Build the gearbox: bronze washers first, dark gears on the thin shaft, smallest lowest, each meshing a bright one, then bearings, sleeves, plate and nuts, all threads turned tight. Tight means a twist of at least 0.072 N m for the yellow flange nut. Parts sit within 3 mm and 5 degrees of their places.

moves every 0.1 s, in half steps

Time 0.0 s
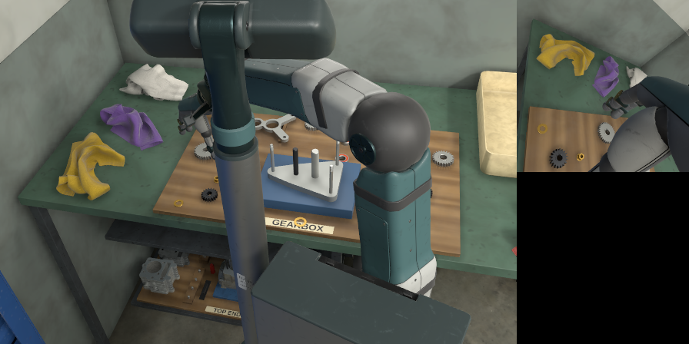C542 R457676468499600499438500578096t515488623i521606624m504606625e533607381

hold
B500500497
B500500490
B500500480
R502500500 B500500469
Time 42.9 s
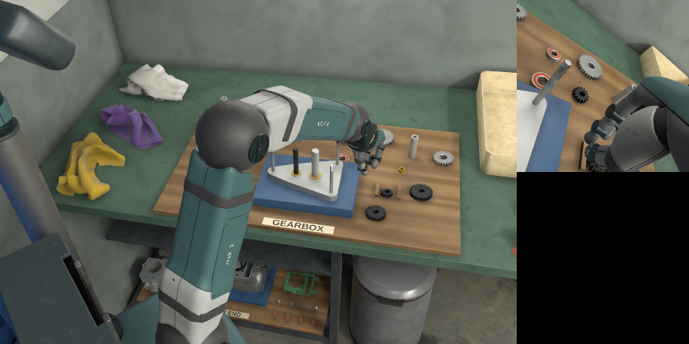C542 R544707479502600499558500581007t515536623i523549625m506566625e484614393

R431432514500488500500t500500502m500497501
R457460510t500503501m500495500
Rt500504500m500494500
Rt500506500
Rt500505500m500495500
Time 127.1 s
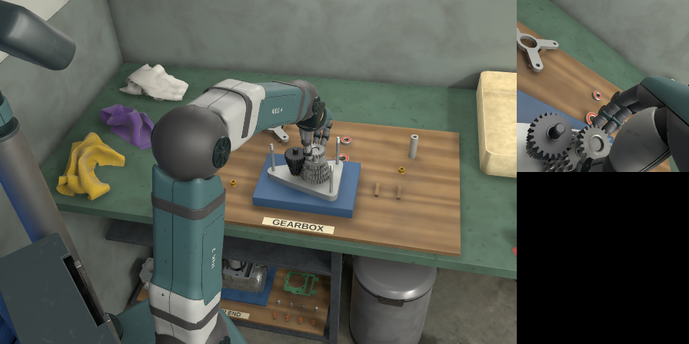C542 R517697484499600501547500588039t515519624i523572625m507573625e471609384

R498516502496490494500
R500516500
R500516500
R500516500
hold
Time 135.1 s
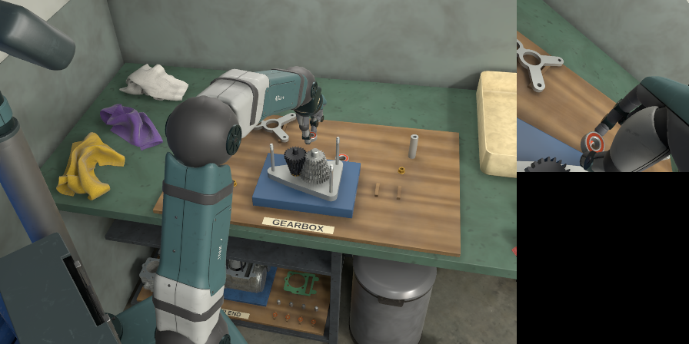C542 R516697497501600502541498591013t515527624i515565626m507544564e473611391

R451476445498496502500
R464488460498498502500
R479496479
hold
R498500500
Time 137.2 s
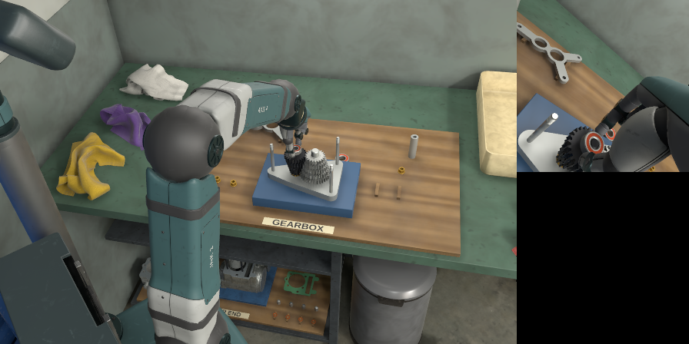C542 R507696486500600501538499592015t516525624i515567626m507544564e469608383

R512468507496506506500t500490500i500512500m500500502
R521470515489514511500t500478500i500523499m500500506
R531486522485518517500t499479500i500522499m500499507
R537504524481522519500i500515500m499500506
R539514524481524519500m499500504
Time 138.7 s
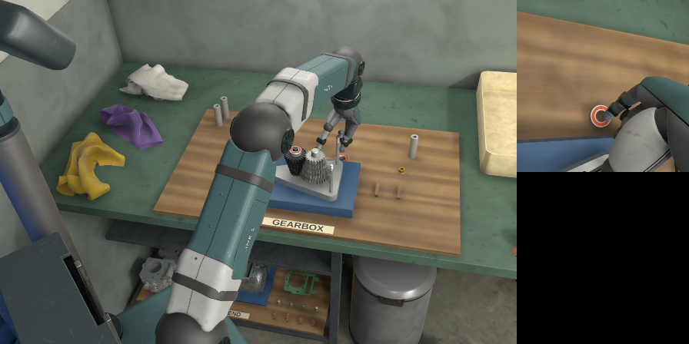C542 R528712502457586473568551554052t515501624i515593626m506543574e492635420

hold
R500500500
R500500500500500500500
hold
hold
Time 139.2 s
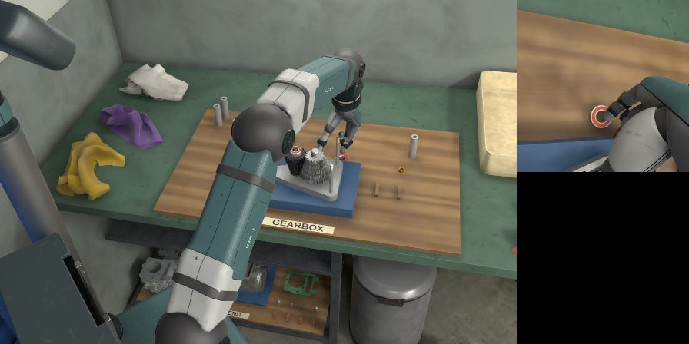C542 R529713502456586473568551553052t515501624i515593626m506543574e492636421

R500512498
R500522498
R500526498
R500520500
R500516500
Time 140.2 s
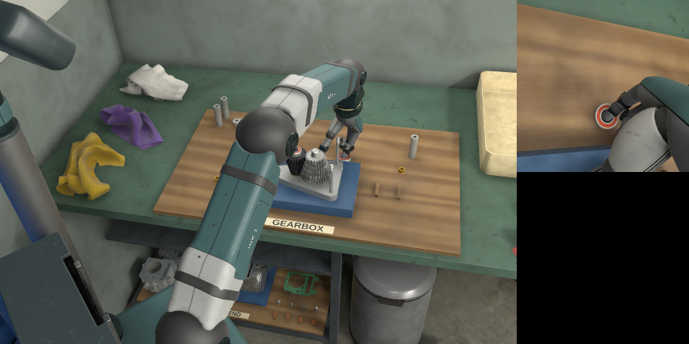C542 R530719504456586473568551553052t515501624i515592626m506543574e494640423

R511500519
R511500519
R511500517
R509500515
R506500508
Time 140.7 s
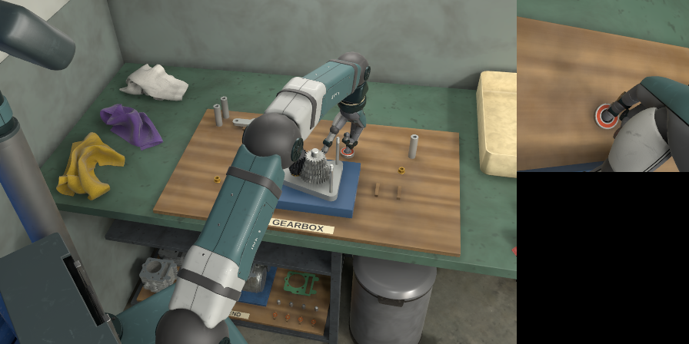C542 R533719508456586473568551553052t515501624i515592626m506543574e496645427

hold
hold
R500484500502500498500
R502472502504498496500
R504470504510490493500
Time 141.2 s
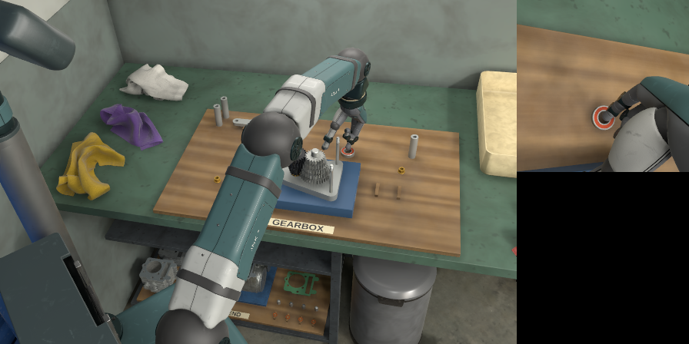C542 R533716509458587475568548555052t515501624i515592626m506543574e496644426

R508480506517482487500
R506490504513486489500
hold
hold
hold
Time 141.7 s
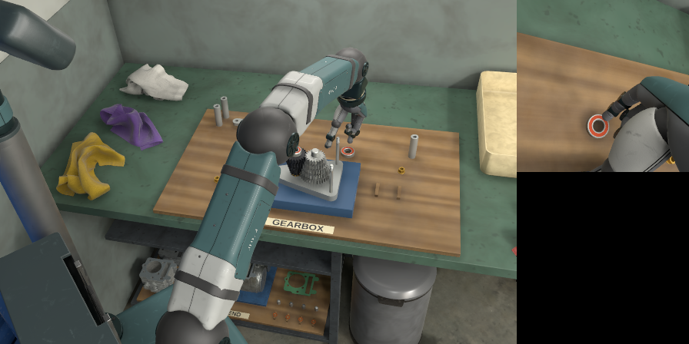C542 R535714510465591478566540564052t515501624i515593626m506543574e494640423

R504502502508492492500t500507500i500496499
R508506506517482485500t500513500i500490499
R510508507521478479500t500513500i500489500
R510510507521478477500t500501500i500497500
R510512507521480477500t500503500i500495500m500500499
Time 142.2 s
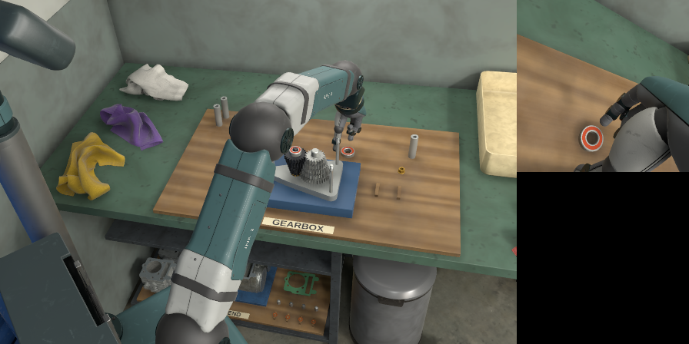C542 R537716512482598488559520579037t515511624i515583625m506543574e492634419

R510512507519480477500t500503500i500495500m500500501
R510514509519480475500t500503500
R508514508517482477500t500503500i500497500m500500501
R504508504511488485500t500502500i500497500m500500499
Rt501506499i501493499m500500497
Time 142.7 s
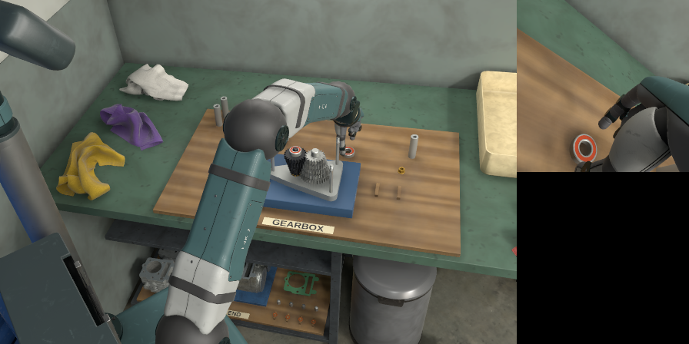C542 R540719514501600501548499588030t515516624i515577625m506543574e490630416

Rt500501500i500498500m500500499
Ri500501500m500500501
R500502500
R502512500i500502500
R502524500
R502526500
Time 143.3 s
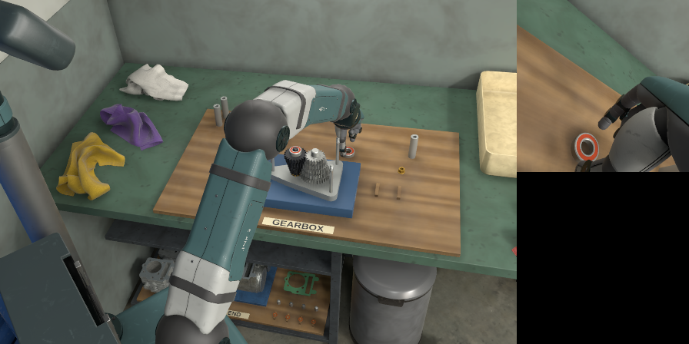C542 R540721514501600501548499588029t515516624i515576625m506543574e491631417

R500522500
R500514500
R500510500
hold
Rt500501500
hold
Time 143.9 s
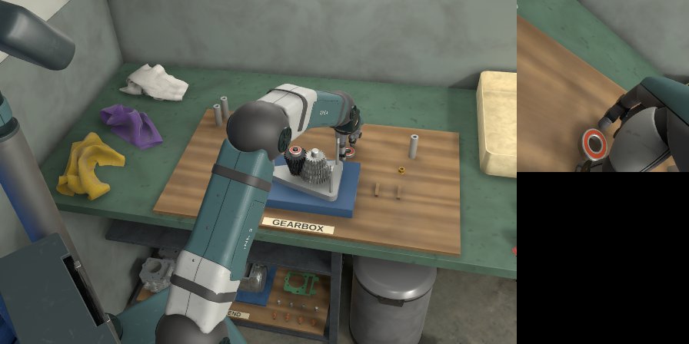C542 R540725514500600501548499588029t515516624i515577625m506543574e491633418

hold
Rt500505500i500496500
hold
Ri500496500
Rt500505500i500496500
Ri500496500
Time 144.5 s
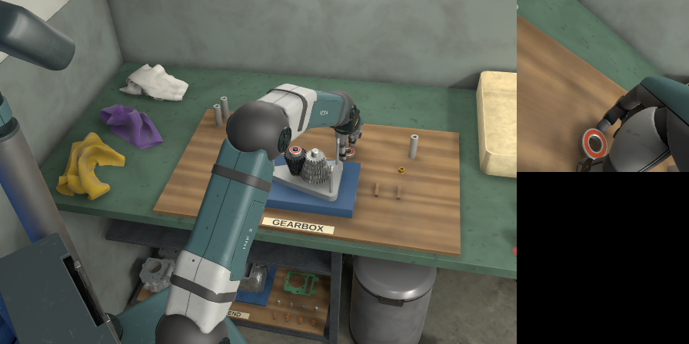C542 R540725514500600500548499588024t515519624i515572625m506543574e491633418

Rt500505500i500496500
Rt501505500i500496500
Rt501506500i500496500
Rt500506500i499500500
Rt500504499i500498499
Rt501508498i501494498m500500497
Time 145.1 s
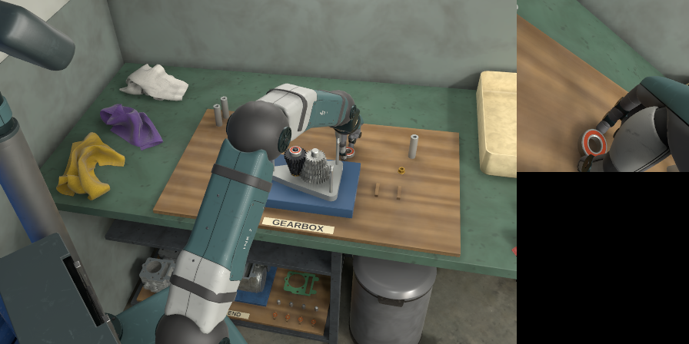C542 R540725514500600500548499588020t515522625i515569625m506543574e491632418

Rt501507498
R502500500t501508499i501494499m500500497
R500490498m500500497
R500476498m500500497
R496460494t500506499i500493499m500500497
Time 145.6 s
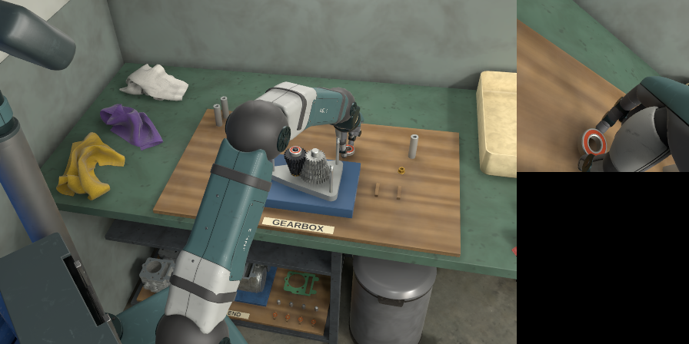C542 R540722514500600501548499588018t515523625i516569625m506543569e491632417

R491444485
R479426473m500500497
R470412460
R465406454500498500500
R461412448m500501498
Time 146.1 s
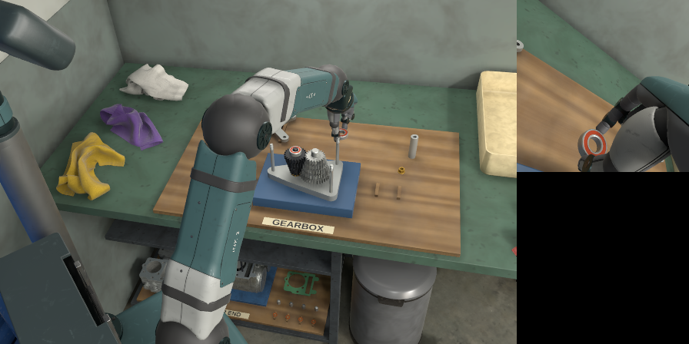C542 R534703506501600501548498588018t515523625i515568625m506544566e484621406

R455424439
R448446429500498500500
R442474421
R446494425498498500500
R455502441498498502500
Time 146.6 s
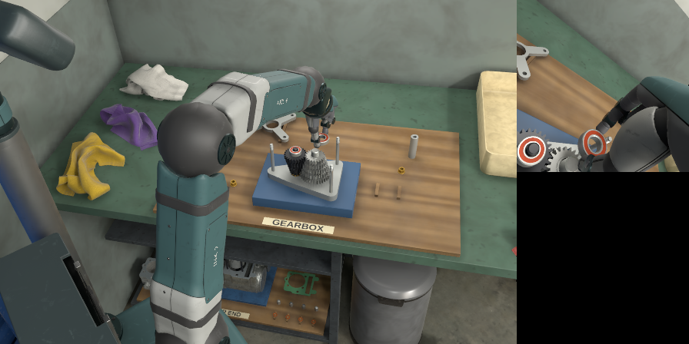C542 R520692487501600502546498589019t515523625i515568625m506545564e473610386

R472504464498498502500
R487504483
hold
hold
hold
R500506502
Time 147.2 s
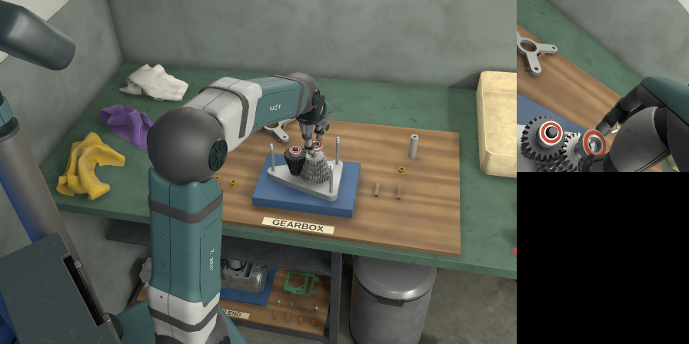C542 R517692483500600501546499589019t515523625i515568625m506545564e470608382

R500514502
R502518502
R502518502
R500520500
R500520500
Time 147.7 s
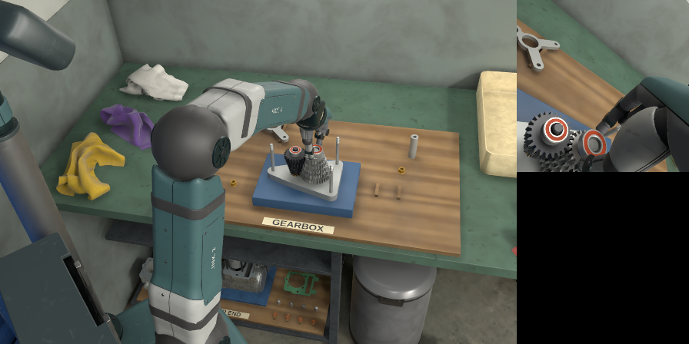C542 R518697484500600501546499589019t515523625i515568625m506545564e471609384

R500512500
hold
hold
R500498500t500503499i501497499
Rt501500500i500499500
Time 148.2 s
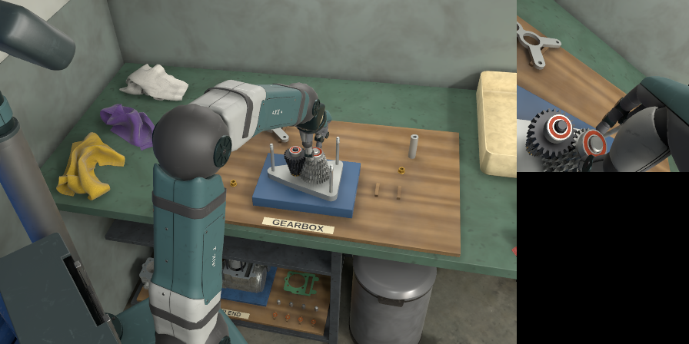C542 R517698484500600501546499589020t515522624i515568625m506544564e471609384

Rt500498500i500502500
R500498500t500496500i500504500
Rt500496500i500505500
Rm500500501
Rt500499500i500503500m500499503
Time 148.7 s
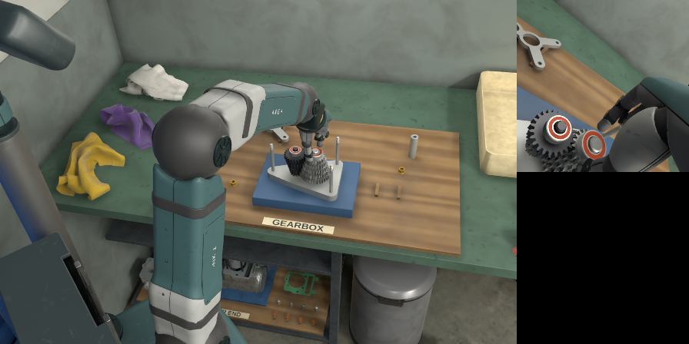C542 R517698484500600501546499589026t515518625i515573625m506544565e471609384

Rt500497500i501506501m500498507
Rt500488501i503516502m499501525
Rt500478500i505521501m498519547
Rt501477499i506525498m500552551
Rt501481497i506517497m501562534
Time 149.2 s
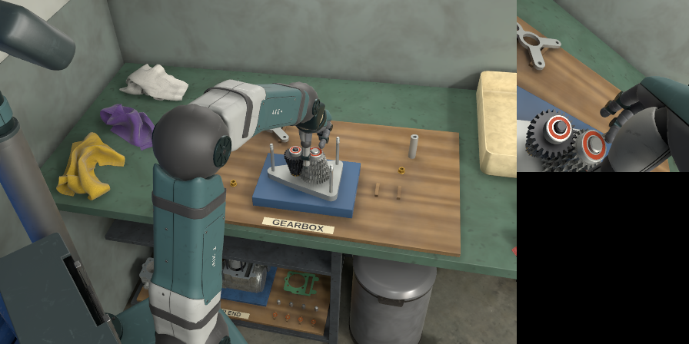C542 R517698484500600501546499589064t515499625i520596627m505559613e471609384

Rt500489498i504510498m502541512
Rm501521501
hold
Rm500505500
hold
R500498498t500505501i500492501m500494500
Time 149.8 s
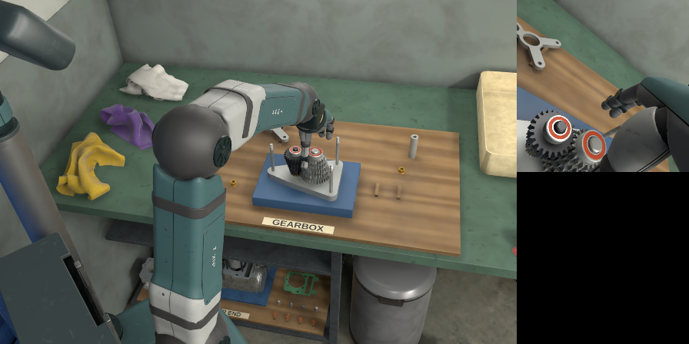C542 R517698484500600501546499589096t515488623i523606624m506606625e471609384

R500486500t500511501i500485501m500488500
R496476506500496498500t500515501i500486501m500488500
R479472525498488496500t500513500i500489500m500488500
R457478546498478494500t500512500i500489500m500488500
R440492565498472492500t500513500i500489500m500488500
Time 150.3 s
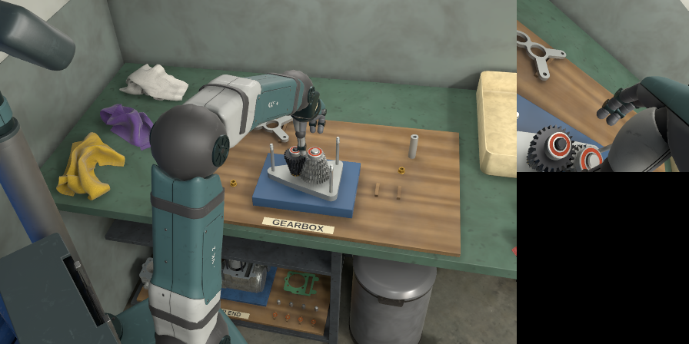C542 R513693488503600500538499593068t515505624i523586626m506589625e471609385

R430504574499468490500t500513500i500489500m500488500
R425514580499466488500t500512500i500490500m500488500
R421516582499466488500t500503500i500495500m500495500
R421516582499466488500t500502500i500496500m500495500
R419516582501466488500t500498500i500499500m500499500
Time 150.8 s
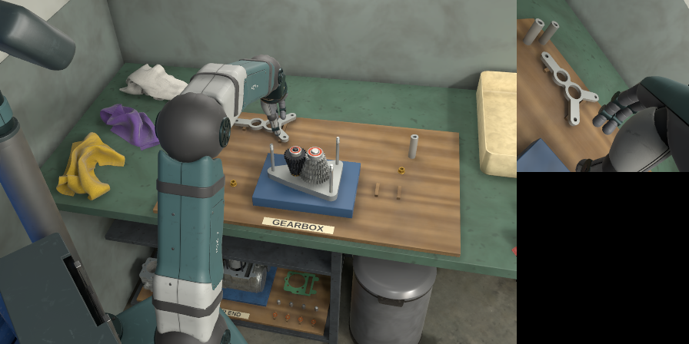C542 R497695507512599501511498599042t515518624i523574626m506575626e470614398

R419518582503468488500t500503499i500497499m500497499
R421516580503470488500t500503500i501500500m500499500
R421516580501470488500i500498500m500498500
R421516580501470488500t501505500i500498500m500497500
R421518580503472488500t500501500i500501500m501500500
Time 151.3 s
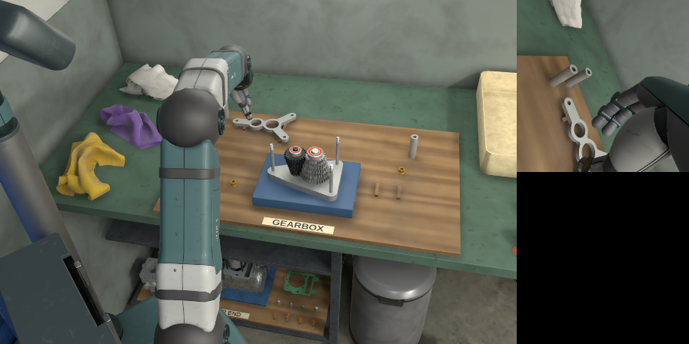C542 R476700530523597506480499598036t515521624i524571625m506572625e466623415

R424518578505472488500m500501500
R426518576503474488500t500498500i500502500
R428520572503476490500
R445526555502482492500
R462528536504488494500
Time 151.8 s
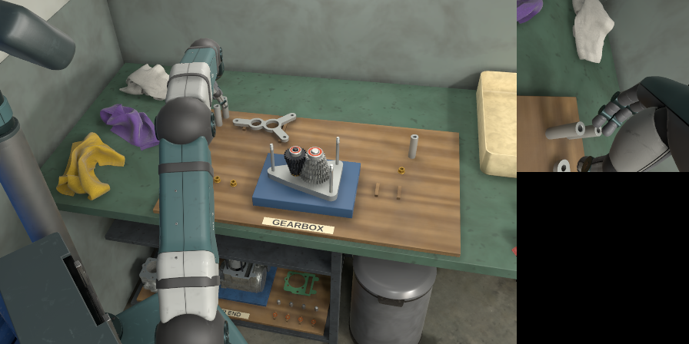C542 R459705549530595513458501591037t515521624i524573625m506573625e460638430

R481518517
R492508506502498498500
hold
R500498500500500500500
R500498500
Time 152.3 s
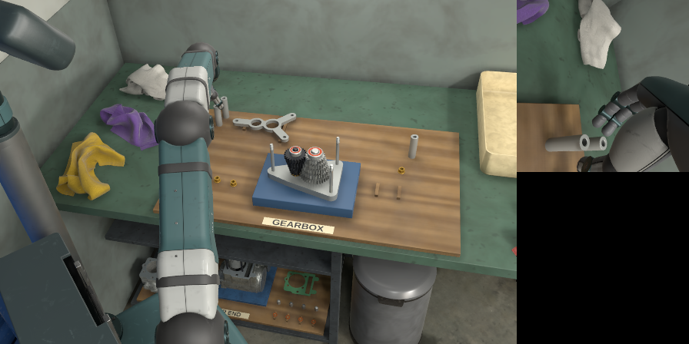C542 R456708551531594515456500590037t515521624i524573625m506573625e459640432

hold
R500504498t500506500i500494500m500494500
R500522498t500512500i500488500m500488500
R498542500i500488500m500488500
R498542500i500495500m500496500
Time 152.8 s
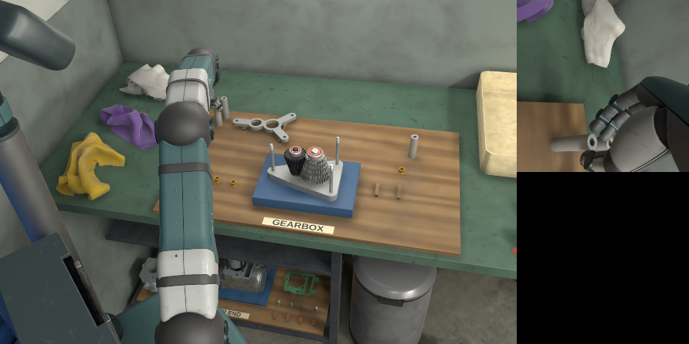C542 R456712551531594515456500590019t515530624i524563626m506563626e459641433

R500530500t500503499i500498499m500498499
R500512498t501508498i499495499m500496498
Rt501514496i499492498m500492497
Rt501511497i499494498m500494498
Rt501511497i499494498m500494498
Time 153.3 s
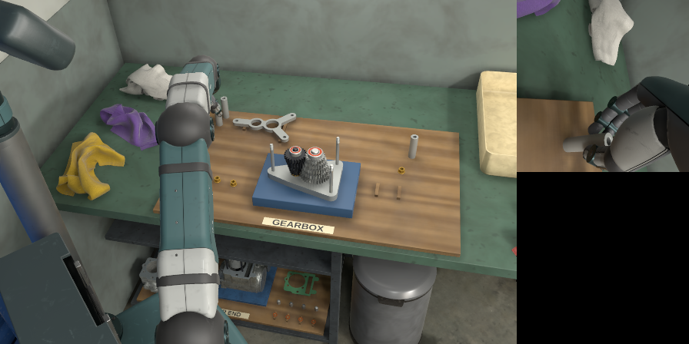C542 R456716551531594515456500590011t516534624i524560625m507560625e459642434

hold
Rt501512496
Ri499494498m499494498
hold
Rt501512496i499493498
